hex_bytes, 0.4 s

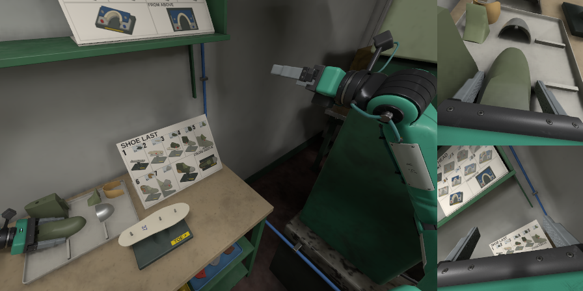R 174 140 456, -61 7 79, 75 39 54, 110. L -600 686 365, 68 55 48, 58 0 -81, 89. Base. Head -14 37. Camera 706, 0 61 79, 100 0 0

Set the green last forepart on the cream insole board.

8008008008008008000008077FF7F580580F8115C9800800800800800
